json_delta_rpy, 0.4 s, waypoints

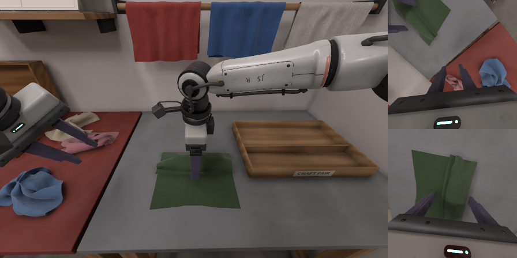R 485 -4 49, 10 0 -99, 99 0 10, 105. L 424 270 147, 46 -8 -89, -70 58 -42, 40. Base. Camera 157 0 413, 80 0 -60, 0 -100 0

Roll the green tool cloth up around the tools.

{"right": {"position": {"x": 18.4, "y": 0.4, "z": -12.6}, "rotation": {"roll": 0.0, "pitch": 4.3, "yaw": 0.4}}, "left": {"rotation": {"roll": -0.1, "pitch": -0.3, "yaw": -0.3}}, "base": {"forward": 0.2, "left": 0.0, "turn_left": 0.0}}
